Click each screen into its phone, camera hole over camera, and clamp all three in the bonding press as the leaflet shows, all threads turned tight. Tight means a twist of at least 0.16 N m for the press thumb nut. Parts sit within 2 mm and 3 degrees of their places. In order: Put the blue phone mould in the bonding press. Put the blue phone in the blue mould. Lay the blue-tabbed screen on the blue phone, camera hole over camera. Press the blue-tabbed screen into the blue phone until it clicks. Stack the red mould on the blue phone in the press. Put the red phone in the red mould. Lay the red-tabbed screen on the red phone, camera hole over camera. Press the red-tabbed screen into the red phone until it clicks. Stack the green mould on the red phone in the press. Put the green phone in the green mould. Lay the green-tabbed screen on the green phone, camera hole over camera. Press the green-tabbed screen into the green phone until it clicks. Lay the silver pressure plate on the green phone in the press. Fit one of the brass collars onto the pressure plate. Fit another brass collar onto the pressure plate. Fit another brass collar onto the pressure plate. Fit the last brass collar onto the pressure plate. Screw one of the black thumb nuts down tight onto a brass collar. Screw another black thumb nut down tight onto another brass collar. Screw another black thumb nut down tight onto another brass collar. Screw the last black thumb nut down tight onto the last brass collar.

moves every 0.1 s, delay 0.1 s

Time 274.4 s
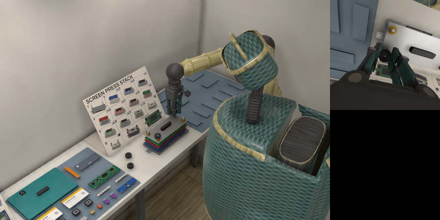C536 R516797659500600500427500431028e629727700

R499499499501551500500e499500500
R499499500500551500500
R500499500500551500500
R500499500501550500500
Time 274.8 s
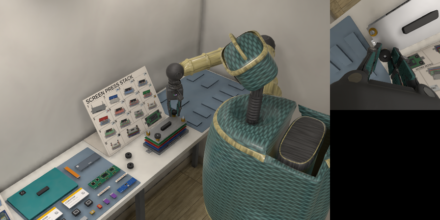C536 R516797659500600500401500510028e629727700

R500499500501550500500e499501500
R500499500501551500500
R500499500501551500500
R500499500501550499500
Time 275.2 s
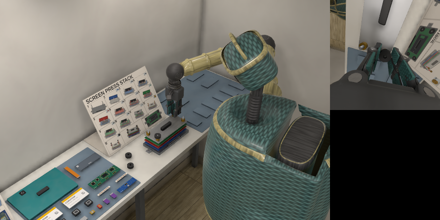C536 R516797659500600500428500570028e629727700

R500499500500550499500e501502501
R501499500500551500500
R501499500501551500500
R500499500501550499500
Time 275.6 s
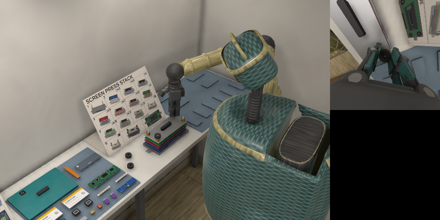C536 R516797659500600500505500600028e629727700

R501499500501550500500
R501499500501551500500e502502500
R500499499501551499500
R500499499501550499500
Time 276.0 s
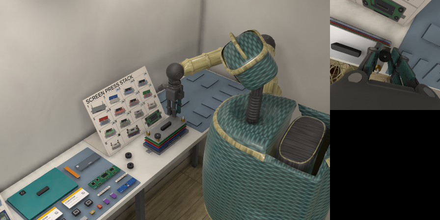C536 R516798659500600500573500568028e629727700

R500499499501550500500
R500499499501551499500
R500499499501551499500e499501501
R500499499501550499500
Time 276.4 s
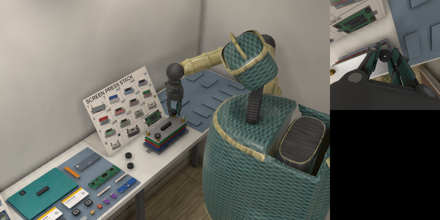C536 R516798659500600500600500509028e629726700

R500499499501543499500
R500499499501533499510
R500499499500510499508
R500499499500485499500
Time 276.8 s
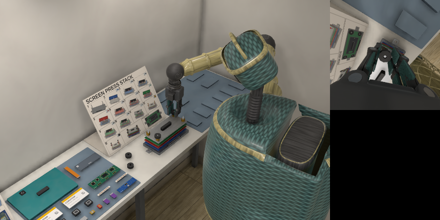C536 R516798659500600500585500448028e629726700

R500500499500466500500
R500500499500455500500e499503500
R500500500500450500500
R500500500500448500500
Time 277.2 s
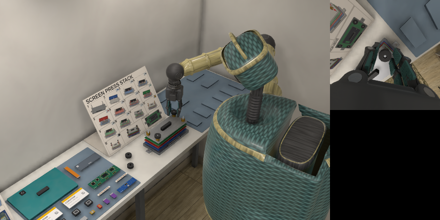C536 R516797659500600500599500488036e629726700

R500499499500448500500
R500499499500449500500e500502500
R500500499500449500500
R500500500499449500500
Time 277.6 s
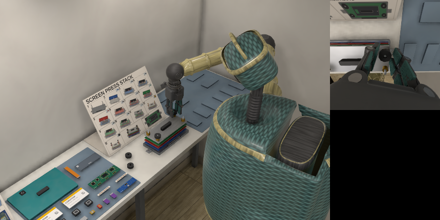C536 R516797659500600500579500561036e629727700

R499499500499449500500
R499499499500449500500
R500500499500449500500e499503500
R500500499500449500500
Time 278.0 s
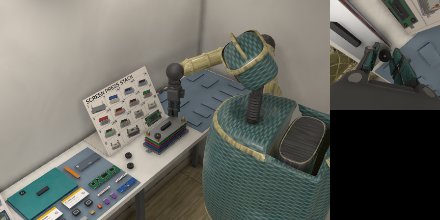C536 R516797659500600500505500600036e629727700

R500500500500449500500
R500499500500449500500
R500500499499449500500e501501500
R500500499499449500500
